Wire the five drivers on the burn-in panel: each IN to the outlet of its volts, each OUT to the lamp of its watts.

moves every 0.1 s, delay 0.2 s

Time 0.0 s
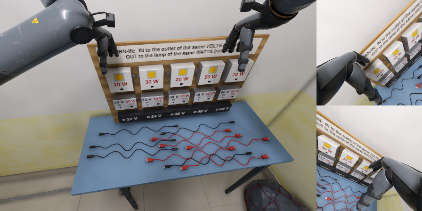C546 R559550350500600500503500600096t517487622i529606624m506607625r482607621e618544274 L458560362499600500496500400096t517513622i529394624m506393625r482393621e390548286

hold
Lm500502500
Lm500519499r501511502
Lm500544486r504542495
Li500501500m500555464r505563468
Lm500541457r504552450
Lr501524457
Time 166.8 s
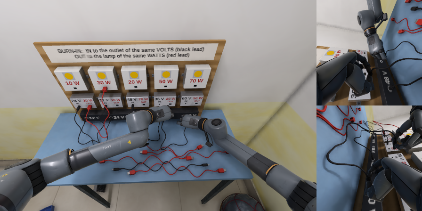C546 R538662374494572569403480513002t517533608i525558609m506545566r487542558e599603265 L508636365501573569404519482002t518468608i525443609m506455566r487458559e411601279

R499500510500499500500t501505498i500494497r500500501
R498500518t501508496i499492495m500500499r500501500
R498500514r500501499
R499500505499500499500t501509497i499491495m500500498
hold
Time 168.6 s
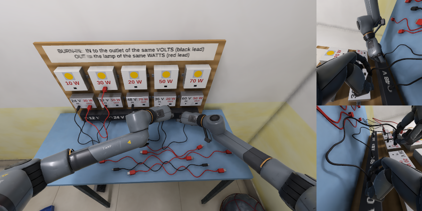C546 R538662379494573568403481512001t516534607i525557609m506545564r486543557e595603269 L508636365501573569404519482002t517468607i525443609m506455566r487458559e411601279

R500500504500500500500
R500500505t503509496i499489493m500500499
R500500506t503511495i499488492
Rt503513495i499486491
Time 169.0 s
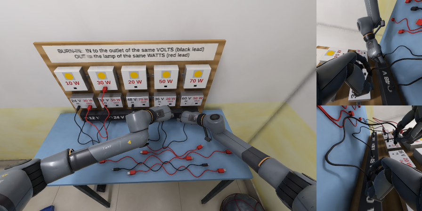C546 R538662381494572569402481511001t516534607i525557609m506545564r486543557e594603271 L508636365501573569404519482002t517468607i525443609m506455566r487458559e411601279

Rt503515494i499485490
Rt504516492i499483488
Rt504518491i499482487
R500499504
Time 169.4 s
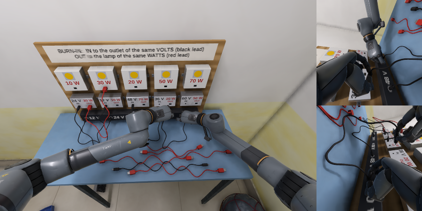C546 R538663382494572569402481511001t517534607i525557609m506545563r486543557e594603271 L508636365501573569404519482002t517468607i525443609m506455566r487458559e411601279

R500499505
R500499506
R500499507
R500499508
R500499509
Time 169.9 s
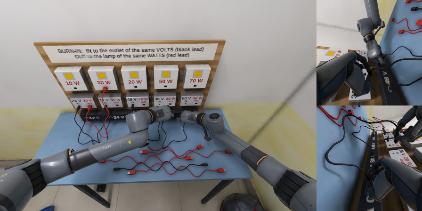C546 R538663382494573569402481511001t517534607i525557609m506545563r486543557e593603272 L508636365501573569404519482002t517468607i525443609m506455566r487458559e411601279

R500499510
R500499510
R500499510
R500499508
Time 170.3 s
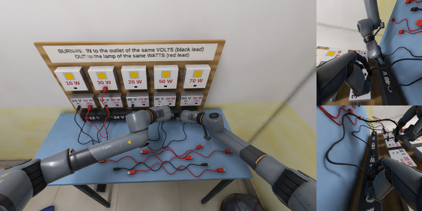C546 R538663384494573569402481511001t517534607i525557609m506545563r486543557e592603273 L508636365501573569404519482002t517468607i525443609m506455566r487458559e411601279

R500499509
hold
R500500510
R501500511
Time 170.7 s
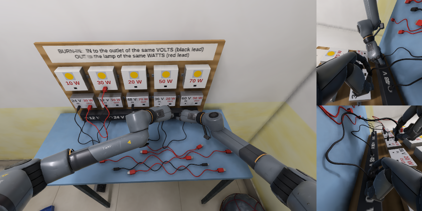C546 R537663384493573568402481511001t517534607i525557609m506545563r486543557e592603274 L508636365501572569404519482002t517468607i525443609m506455566r487458559e411601280

hold
hold
R501500506t501510496i499490495
R501500503t500501500i500499500
R500500501t500499500i500501500
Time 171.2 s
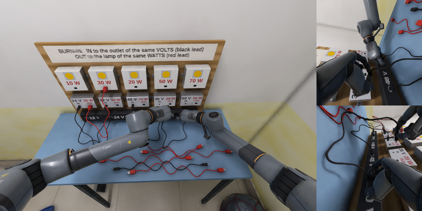C546 R538663385493573568402481511001t517533607i525557609m506545563r486543557e592603274 L508636365501572569404519482002t517468607i525443609m506455566r487458559e411601280

R500501500t500498500i500502500
R500501498500501501500t500497500i500502500
R499501495501502501500t500497500i500503500
R499500494501502500500t500494502i500506500m500499504r500499504
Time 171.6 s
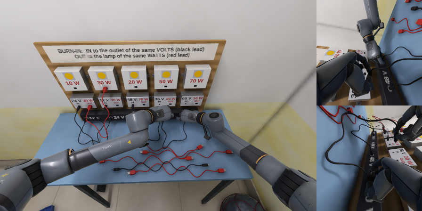C546 R538662383494572569403481511004t517532607i525559609m506545563r486543557e593603272 L508636365501573569404519482002t517468607i525443609m506455566r487458559e411601279

R500500494501502500500t501496501m500500506r500499505
R500500494501502500500m500501507r500499505
R499500494501502500500t500501500m500500506r500499505
Rm500500505r500499505
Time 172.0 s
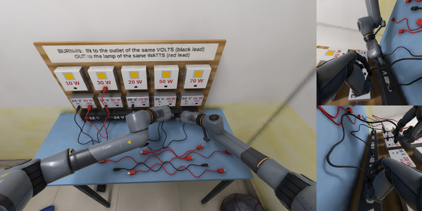C546 R538663381495572570403480514012t517526608i526564609m506544568r487542561e594604268 L508636365501573569404519482002t517468607i525443609m506455566r487458559e411601279

Rt500501500m500499504r500499504
hold
hold
Rt500505500i499495500
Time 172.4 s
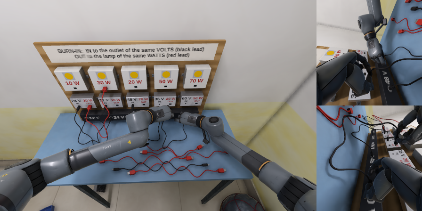C546 R537663380496571570403480515011t517527608i526565609m506544574r487540566e595605268 L508636365501573569404519482002t517468607i525443609m506455566r487458559e411601279

hold
Ri500495500
Ri499495500
Ri499495500
Rt500501500i499495500
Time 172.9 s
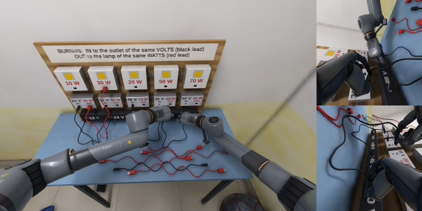C546 R537663380496571570403480515003t517532608i525560609m506544575r487540566e595605268 L508636365501573569404519482002t517468607i525443609m506455566r487458559e411601279

Rt500503500i500495500
Rt500504500i500495500
Rt500502498i500498498
Rt501505497i500496497m500500498r500500498
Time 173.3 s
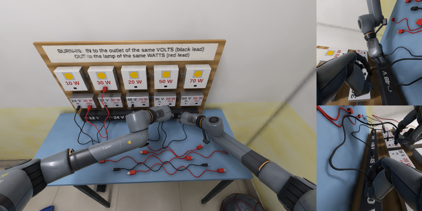C546 R537663380496571570403480515000t517533608i525554609m506544575r487540566e595605268 L508636365501573569404519482002t517468607i525443609m506455566r487458559e411601279

Rt501510495i499492495m500500497r500500497
Rt501507497i499494497m500500497
Rm500500497r500500497
Rt502509497i500494497m500500497r500500497
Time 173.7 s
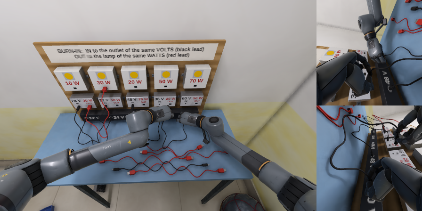C546 R538663380497571570403480515000t517534608i524552608m506544572r487540564e595605267 L508636365501573569404519482002t517468607i525443609m506455566r487458559e411601278

Rt502510496i500493496m500500497
R499500501t502511495i499492495m500500497r500500497
Rt502513494i499490494m500500497
Rt502514493i499489493m500500497r500501497
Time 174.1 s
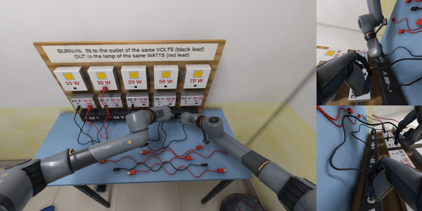C546 R538663380497571570403480516000t517534608i524552609m506544568r487540561e594605268 L508636365501573569404519482002t517468607i525443609m506455566r487458559e411601279

Rm500500497
Rr500501498
Rm500501498r500501499 Lt502496499
R499499503
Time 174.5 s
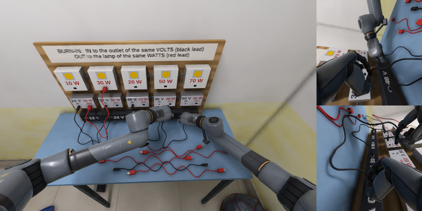C546 R538663380497571570403480516000t516534608i524551608m506544565r487541558e594605268 L508636365501573569404519482002t517468607i525443609m506455566r487458559e411601279

R498500505
R498500507
R498501509
R498501511
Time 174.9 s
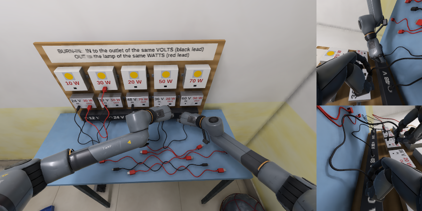C546 R537663381497571570403480516000t516534608i524550608m506545563r487542557e593605269 L508636365501573569404519482002t517468608i525443609m506455566r487458559e411601279

R499501512
R498501513 L499502503
R498501514
R499501514
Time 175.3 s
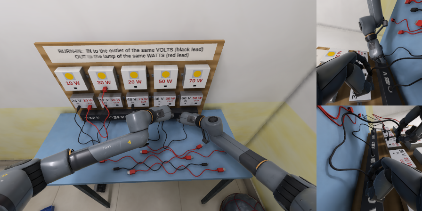C546 R537664382497571570403480516000t516533607i524550607m506545563r487542557e592605270 L508636366501572569404519482002t517468608i525443609m506455566r487458559e411601280

hold
L498503504
hold
hold
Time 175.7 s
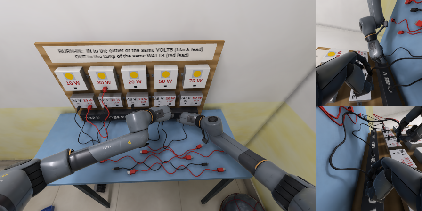C546 R537664382497571570403480516000t516533606i524549606m506545563r487542557e592606271 L508636366501572569404519482002t517468608i525443609m506455566r487458559e410601280

hold
R500500508500500500500t503513496i500493497m500500501 L500502505
R500500504t502506498i500502500m500499505r500499504
R500501502t501497501i501512502m500499509r500497507
R500501501t501494502i502515503m500501508r500498507
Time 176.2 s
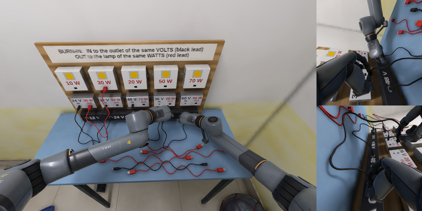C546 R537664381497571571403480516000t516533607i524550606m506545564r487542557e593606269 L508636365501572569404519482002t518468608i525443609m506455566r487458559e411601280

R499499499t500493503i501515503m500500506r500500506
R499498497500500500500t500495501i501507501m500500504 L501500499
R501498496t500499499i500501500
R501498496m500500501
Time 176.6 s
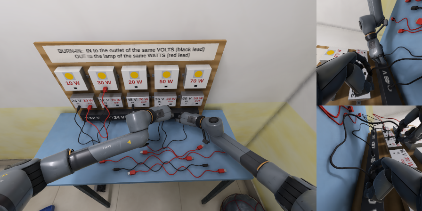C546 R537663380497571571403480516011t517527609i526566609m506544573r487540565e594605267 L508636365501573569404519482002t518468608i525443609m506455566r487458559e411601278

hold
hold
R499500500
L499500500
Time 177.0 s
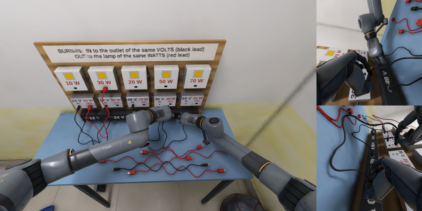C546 R538663379497571571403480516011t517527607i526565609m506544575r487541567e595605267 L508636365501573569404519482002t518468608i525443609m506455566r487458559e411601279

R499499500
hold
R500498497t500499500i500501500
R501496492
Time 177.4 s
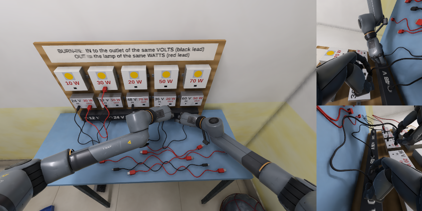C546 R537663379497571571403480516011t517527607i526565609m506544575r487541567e595605267 L508636365501573569404519482002t518468608i525443609m506455566r487458559e411601279

R501492485
R501488477
R503491470 L504499492
R507500466 L513499479
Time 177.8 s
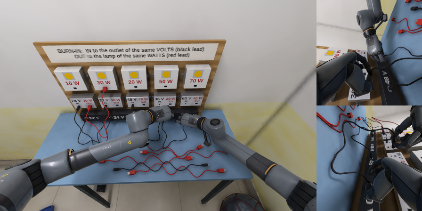C546 R538660373497571571403480516012t517526607i526566609m506544575r487541567e601602263 L508636365501573569404519482002t518468608i525443609m506455566r487458559e411601278

R515509463 L526500473
R525514460 L539500477
R535510462 L547499492
R544501470 L549499512
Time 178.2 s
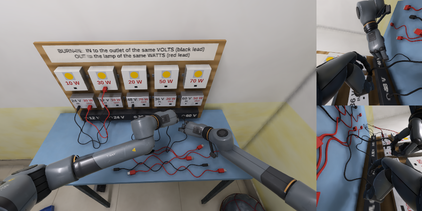C546 R544662357497571571403480516012t517526607i526566609m506544575r487541567e608603248 L518636356501573569404519482002t518468608i525443609m506455566r487458559e418607276

R544489482 L543500527t500496499
R539479494 L533501534t501495499i500506497m500500499r500500499
R530474502 L522500533t501494498i500506496
R521476506e510487499 L513499528i499507496m500500498r500499498
